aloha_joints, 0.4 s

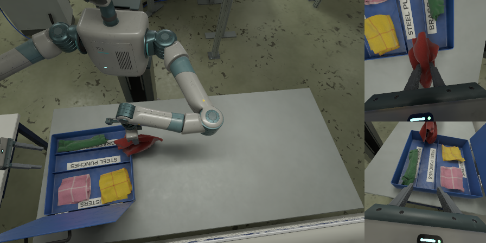R joints 72 60 -73 86 121 -84 -81, 586 -324 999, -15 63 -77, 97 23 0, 80. L joints 83 34 -81 128 88 -97 18, 458 117 1003, 1 0 -100, -97 -24 -1, 31. Torso joints 748. Base. Camera 874 335 2045, -45 1 -89, -6 100 4
[1.446, 0.598, -1.419, 2.242, 1.529, -1.697, 0.307, 0.24, 1.262, 1.051, -1.275, 1.506, 2.105, -1.459, -1.411, 0.63, 0.748, 0.000, 0.000, 0.000]

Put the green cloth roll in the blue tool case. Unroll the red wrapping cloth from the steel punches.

[1.435, 0.755, -1.401, 2.390, 1.557, -1.693, 0.278, 0.19, 1.263, 1.051, -1.275, 1.506, 2.105, -1.459, -1.411, 0.63, 0.748, 0.000, 0.000, 0.000]
